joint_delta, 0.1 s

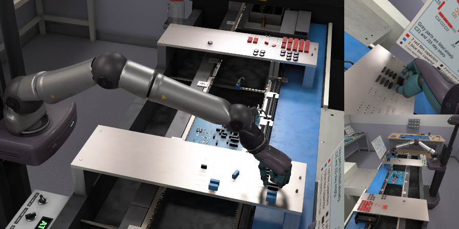R joints 9 62 18 47 -22 35 8, 821 -4 261, 3 0 -100, 100 0 3, 15, tips 15 25 124, 15 65 125, 7 44 73, -10 40 65, -21 39 59. Torso joints 744. Base. Camera 826 -1076 1196, -22 79 -57, 96 28 1

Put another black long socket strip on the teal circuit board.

R501497501502500501499486t501508498i501494498m500500497r500500497l501500498
